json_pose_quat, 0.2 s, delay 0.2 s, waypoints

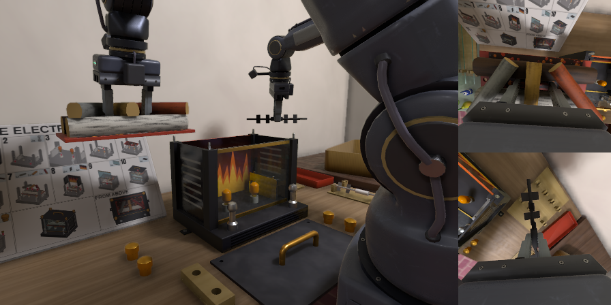R 615 -214 265, 16 -13 -98, 76 -62 21, 12. L 544 312 278, 20 0 -98, -1 -100 0, 59. Base. Camera -1 492 311, 77 -62 -18, -63 -78 -1
{"right": {"position": [0.615, -0.214, 0.265], "rotation": [0.094, 0.898, 0.427, 0.045], "gripper": 0.012}, "left": {"position": [0.544, 0.312, 0.278], "rotation": [0.001, 0.995, -0.003, 0.102], "gripper": 0.059}, "base": [0.000, 0.000, 0.000]}

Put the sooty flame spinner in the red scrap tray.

{"right": {"position": [0.629, -0.317, 0.258], "rotation": [0.071, 0.954, 0.291, 0.024], "gripper": 0.000}, "left": {"position": [0.544, 0.312, 0.281], "rotation": [0.000, 0.995, -0.003, 0.100], "gripper": 0.049}}
